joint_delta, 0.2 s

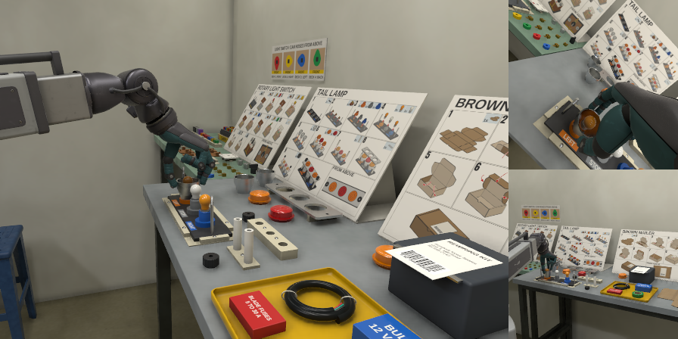R joints -35 98 53 -6 -61 9, 575 371 62, 1 0 -100, 89 45 1, 50, tips 16 13 122, 24 78 123, 6 77 123, -9 28 65, -18 30 57. Torso joints 510. Base. Camera 638 -459 282, 10 97 -23, 100 -9 3

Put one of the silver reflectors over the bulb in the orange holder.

R500509501500491499504t500497500i500503500m500503500r501500500l501500500 B500500500
